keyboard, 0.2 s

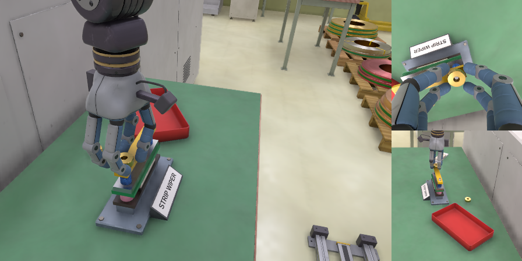R -97 307 389, -1 100 -1, -46 -1 -89, 21, tips 18 -18 147, 18 19 146, -18 19 147, -18 -19 146. Base. Camera 433, 3 54 84, 100 -6 0

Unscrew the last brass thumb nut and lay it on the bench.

> e23
